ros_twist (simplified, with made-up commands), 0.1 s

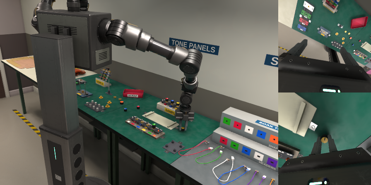R 351 -553 27, 0 0 -100, 47 -88 0, 22. L 564 386 521, 0 0 -100, 0 -100 0, 110. Base. Camera -901 -885 778, 82 43 -38, 47 -88 3

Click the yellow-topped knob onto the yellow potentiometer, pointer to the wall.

right_twist: {linear: {x: -0.040, y: 0.100, z: 0.108}, angular: {x: 0.00, y: 0.00, z: -0.09}}
right_gripper: {position: 0.000}
left_twist: {linear: {x: 0.000, y: 0.000, z: 0.000}, angular: {x: 0.00, y: 0.00, z: 0.00}}
left_gripper: {position: 0.110}
cmd_vel: {linear: {x: 0.000, y: 0.000}, angular: {z: 0.00}}
